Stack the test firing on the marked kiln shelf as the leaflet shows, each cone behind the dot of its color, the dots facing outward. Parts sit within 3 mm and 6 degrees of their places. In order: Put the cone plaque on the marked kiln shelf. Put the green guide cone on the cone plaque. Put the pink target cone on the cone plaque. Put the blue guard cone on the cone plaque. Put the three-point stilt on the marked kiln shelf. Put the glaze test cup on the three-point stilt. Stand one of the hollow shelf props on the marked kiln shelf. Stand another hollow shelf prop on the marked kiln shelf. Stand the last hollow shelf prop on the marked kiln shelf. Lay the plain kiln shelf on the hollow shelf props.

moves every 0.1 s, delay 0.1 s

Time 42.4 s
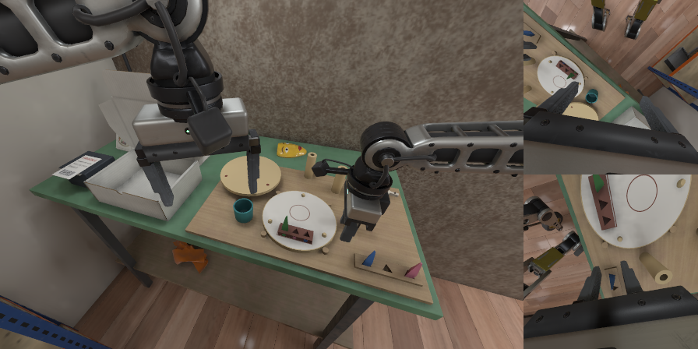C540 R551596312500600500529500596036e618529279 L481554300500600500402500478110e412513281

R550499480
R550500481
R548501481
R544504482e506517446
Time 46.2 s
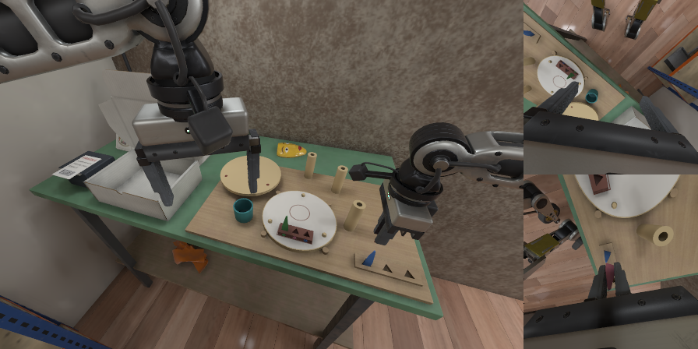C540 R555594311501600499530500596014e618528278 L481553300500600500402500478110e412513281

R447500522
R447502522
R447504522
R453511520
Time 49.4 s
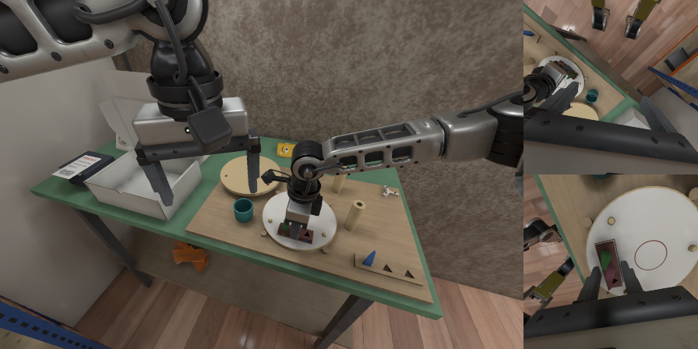C540 R521610324500600500529500596036e586530309 L481553300500600500402500478110e412512281

R502480499
R506469497
R517469492
R532480486
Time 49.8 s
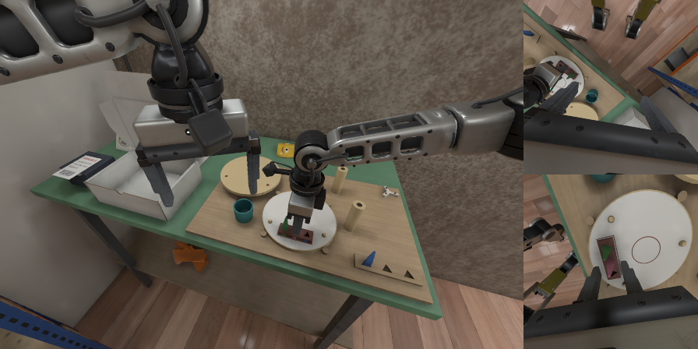C540 R522601324500600500529500596036e591525305 L481554300500600500402500478110e412513281

R542490481
R546494479
R545495479
R545497479
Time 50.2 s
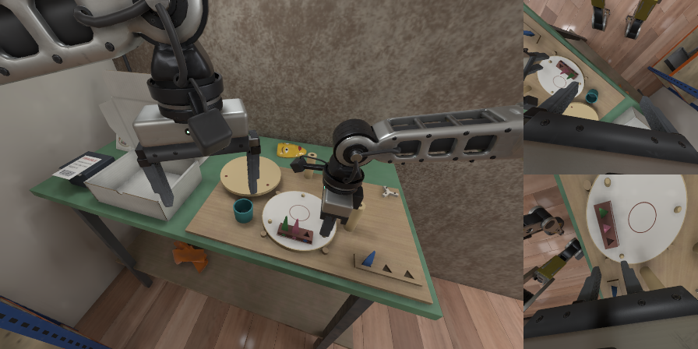C540 R540596316500600500529500596036e609526291 L481554300500600500402500478110e412513281

R544500480
R543503481
R532507485
R516511492
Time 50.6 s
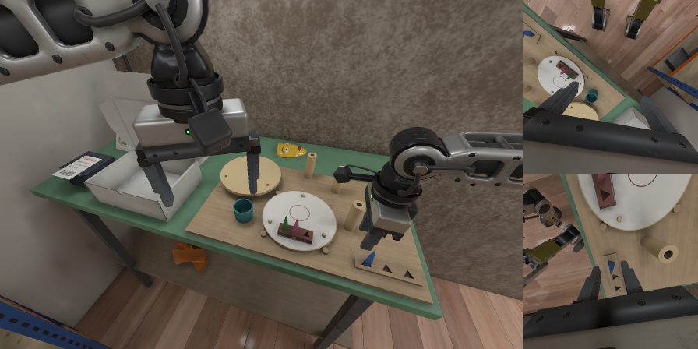C540 R557596308500600500529500596036e620530275 L481554300500600500402500478110e412513281

R505511498
hold
R500502500500500500500
hold
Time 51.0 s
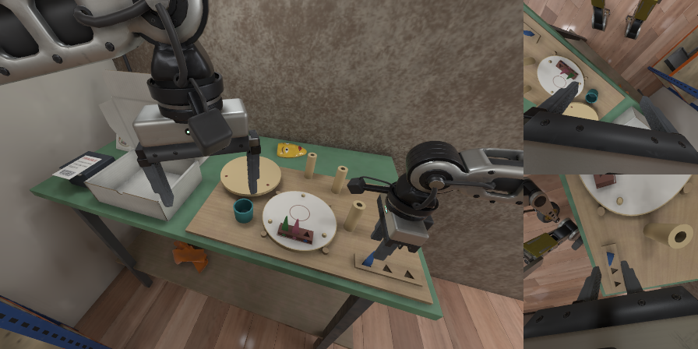C540 R561600306500600500529500596036e622532270 L481554300500600500402500478110e412513281

hold
hold
R500504501
R499509501500501500500
R499517500
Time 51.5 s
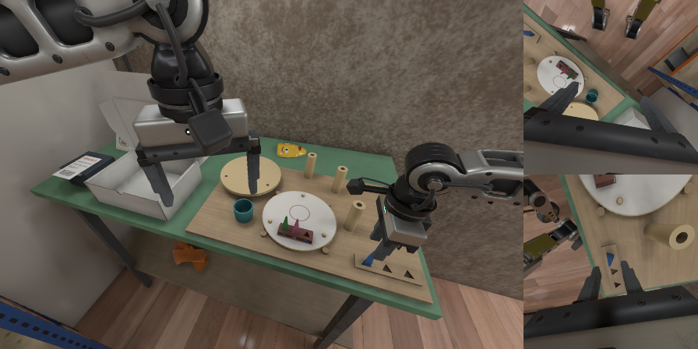C540 R561602307500600500529500596036e622532271 L481554300500600500402500478110e412513281

R499522500500501500500
R500525500
R500524500
R500519500
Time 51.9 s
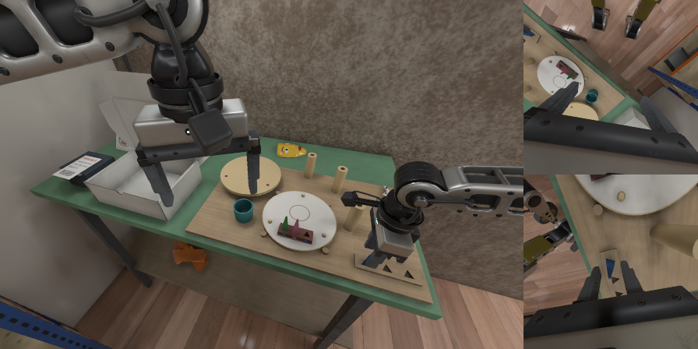C540 R561612307500600500530500595036e621534274 L481554300500600500402500478110e412513281

R500512500e498499506
R500506500
hold
hold
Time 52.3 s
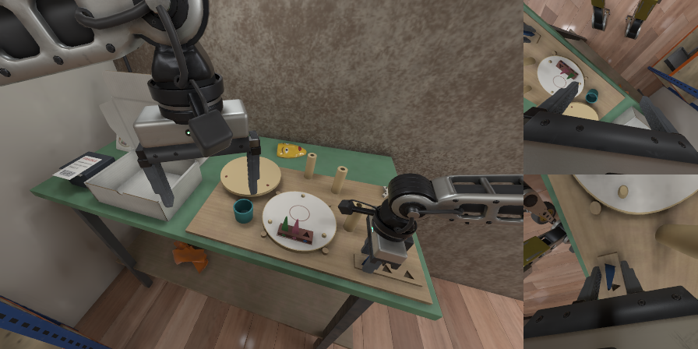C540 R561615306500600500530500595036e620534275 L481554300500600500402500478110e412513281

hold
R500500500500500500464
hold
hold
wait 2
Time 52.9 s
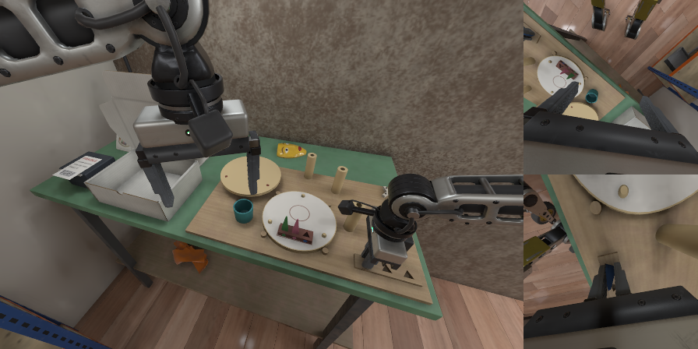C540 R561615306500600500530500595013e620534275 L481554300500600500402500478110e412513281

hold
R500497500
R500491500
R495486503
R485483507
R473483514
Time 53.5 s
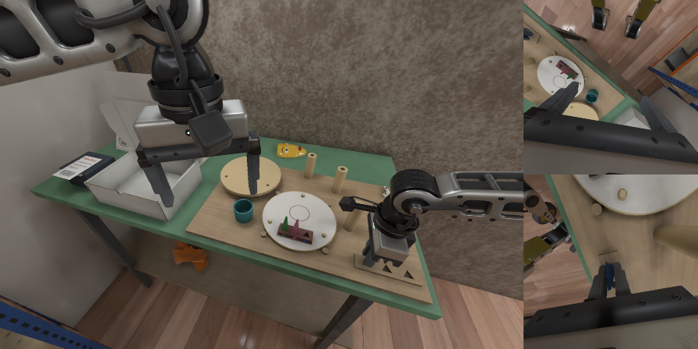C540 R559611307500600500530500595013e619533277 L481554300500600500402500478110e412513281

R463485519
R457487521e467488544
R454488522e462487543
R456491522e462490537
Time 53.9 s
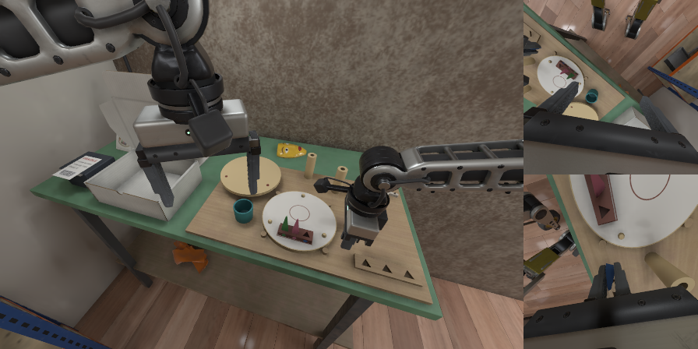C540 R543604315500600500530500595013e606527295 L481553300500600500402500478110e412512281

R459496520500499501500
R470503514
R485509507
R496510502
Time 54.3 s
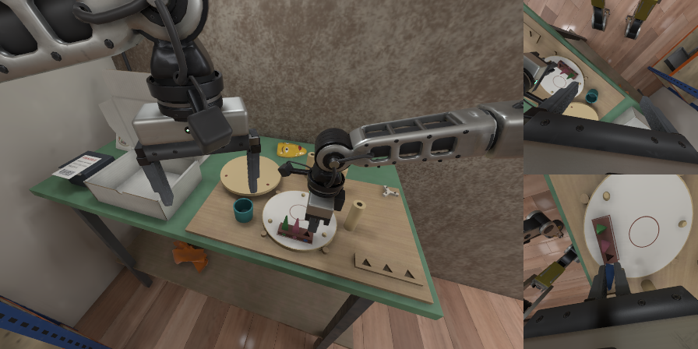C540 R528603322500600499529500596013e594527304 L481553300500600500402500478110e413513281

R501506500
hold
hold
hold
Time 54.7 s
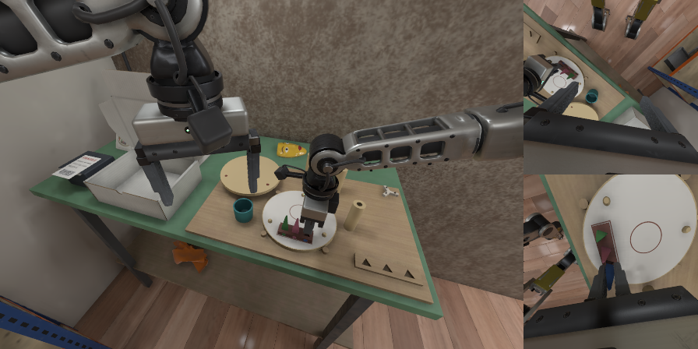C540 R528606322500600500529500596013e594528304 L481553300500600500402500478110e412513281

hold
R499502500
R498504501500501500500
R499505500
R500505500
R500505500
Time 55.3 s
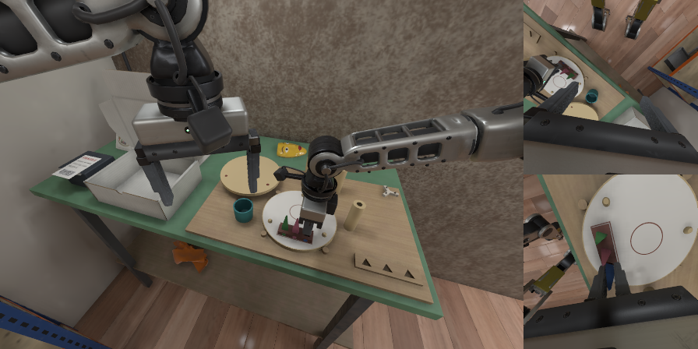C540 R527607322500600500530500595013e593528305 L481553300500600500402500478110e412513281

R500505500
R500505500
R500505500
hold
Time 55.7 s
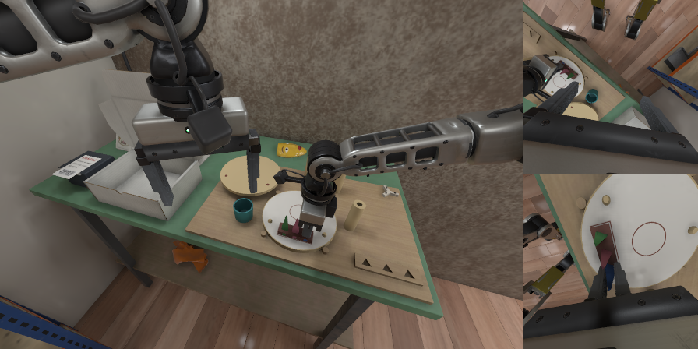C540 R527610322500600500530500595013e593529305 L481553300500600500402500478110e412513281

hold
hold
R500500500500500500517
hold
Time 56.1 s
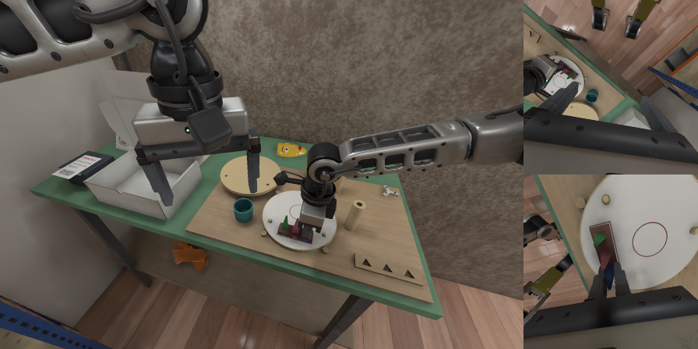C540 R527610322500600500530500595016e593530305 L481553300500600500402500478110e412513281

hold
hold
R500496500
R500488500
R501475501500498500500
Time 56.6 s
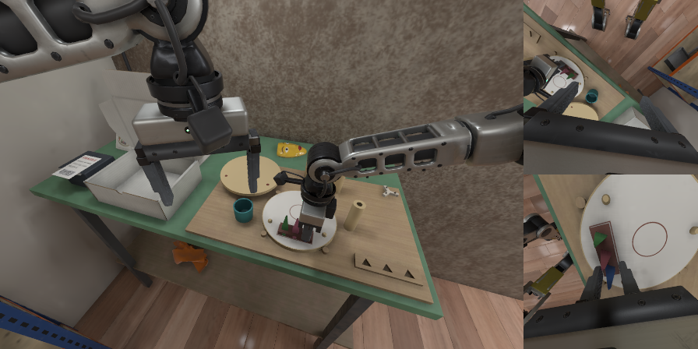C540 R527609322500600500530500595030e593529305 L481553300500600500402500478110e412513281

R502460502500495500500
R511456506500491500500
R526463514500487499500e519486484
R538475522500486499500e524493480
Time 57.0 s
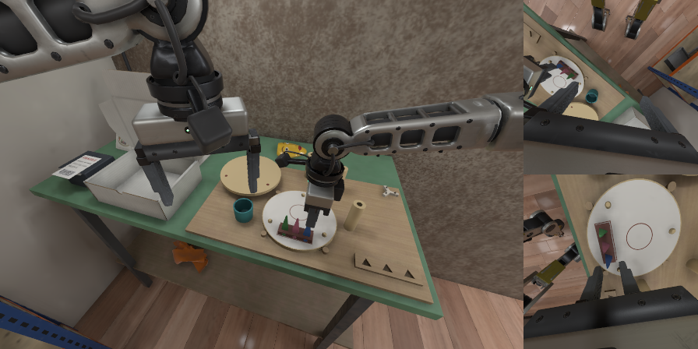C540 R531593324499600500521500598030e599523300 L481553300500600500402500478110e413512281

R545488526500486500500e522499480
R548496527500487500500
R549499527500488500500
R548500527500488500500
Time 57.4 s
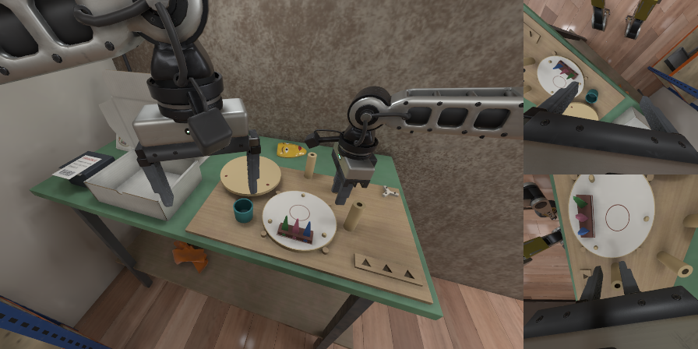C540 R550588336500600500501500600030e608524292 L481554300500600500402500478110e412513281

R548501527500487499500
R548500527500487499500
R549500527500487499500
R548500527501487500500e501499499
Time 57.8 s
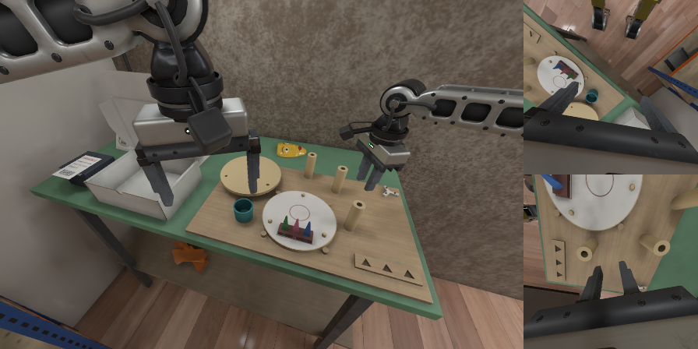C540 R570588347500600500482500598030e611526288 L481554300500600500402500478110e412513281

R548501527501487500500
R547506526501486499500
R543517525500485499500
R534529521500484499500
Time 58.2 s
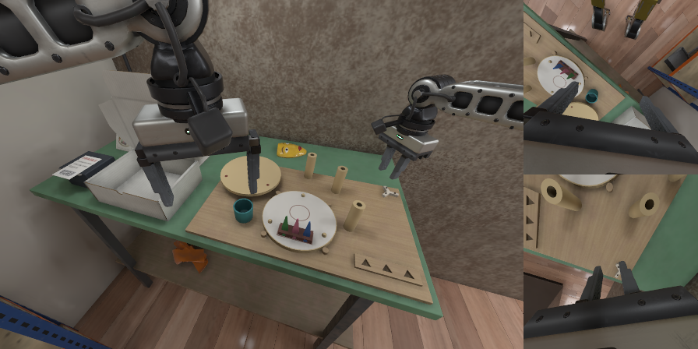C540 R591590359500600500463500593030e609527291 L481554300500600500402500478110e412513281

R523541514500484499500
R512541507501488500500
R504531503501493500500
R501518501
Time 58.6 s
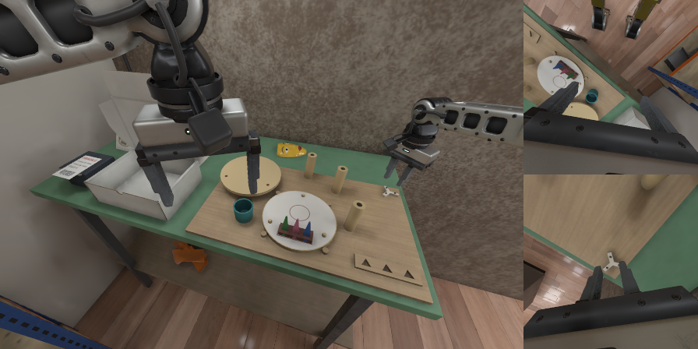C540 R600606364500600500446500584030e606533294 L481554300500600500402500478110e412513281

R499508500
hold
hold
hold
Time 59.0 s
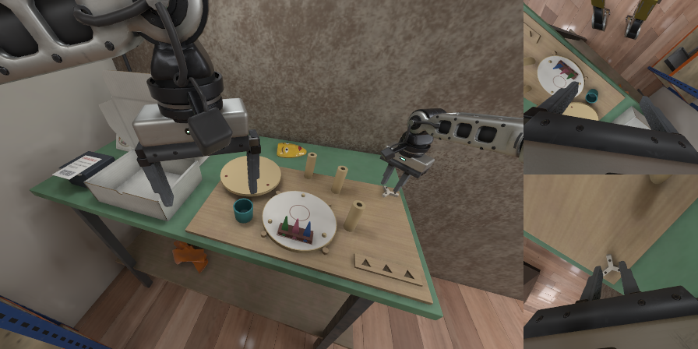C540 R600609364500600500445500584030e606534295 L481554300500600500402500478110e412513281

hold
R498503499500501500500
R497508498
R498515498500501500500
R498519498500501500500
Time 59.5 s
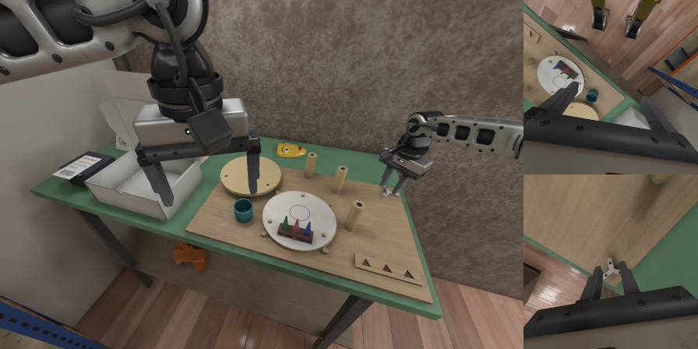C540 R599612363500600500446500584030e606535295 L481554300500600500402500478110e412513281

R499517499
R500512500
R500506500
hold
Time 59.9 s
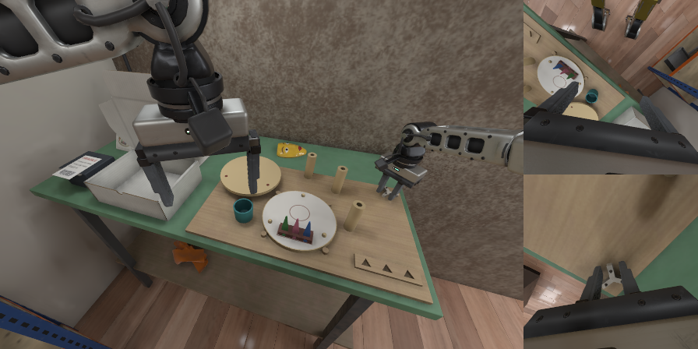C540 R599618363500600500447500585030e605537296 L481554300500600500402500478110e412513281

hold
hold
R500500500500500500470
hold
hold
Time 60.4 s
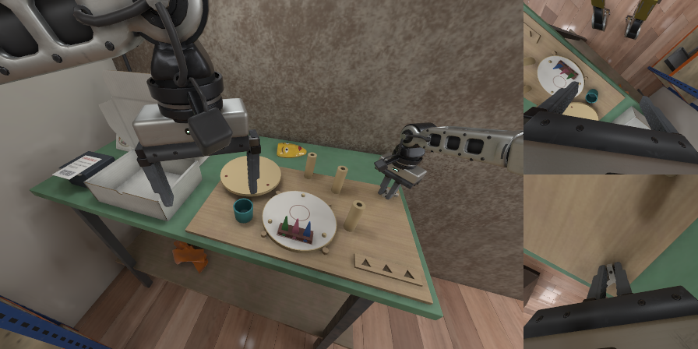C540 R598618363500600500447500585009e605537296 L481554300500600500402500478110e412513281

hold
R500495500
R500488500
R498475500500502500500
R493462498500504500500e506482494 Le500500500
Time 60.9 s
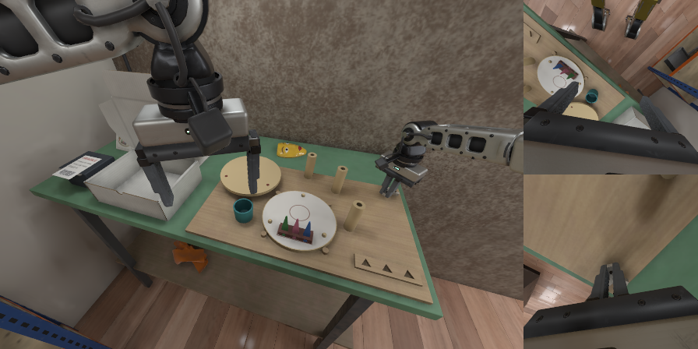C540 R598614363500600500447500585009e606535295 L481554300500600500402500478110e412513281

R484455496500505500500
R475456493499506500500
R465463491499506500500
R458471488500505500500
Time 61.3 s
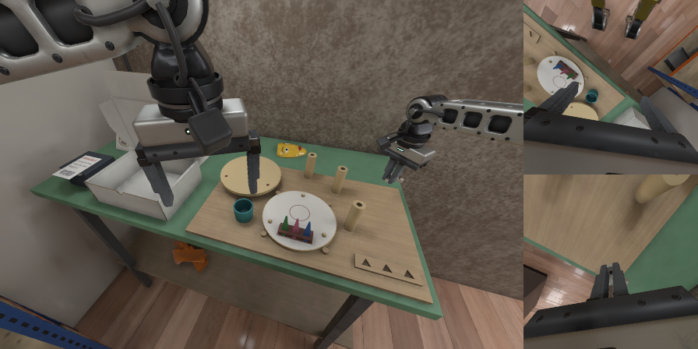C540 R590596361500600500454500589009e608528292 L481554300500600500402500478110e412513281

R453479487500504500500
R450486486499504500500
R448492486499504500500e489491510
R447496486500504501500
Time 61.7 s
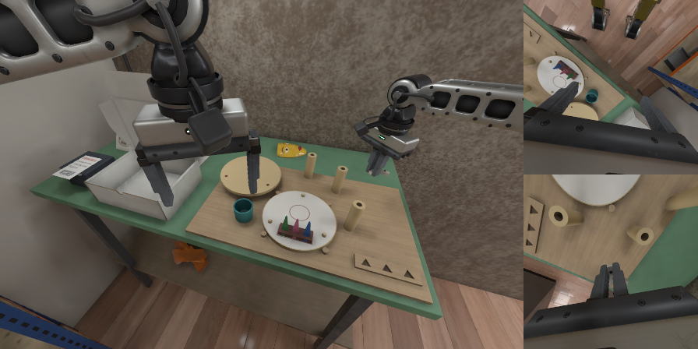C540 R570588355501600500460500592009e606524294 L481554300500600500402500478110e412513281

R447499486500504501500
R447503486500504501500
R448507486500504500500
R449510486500504500500
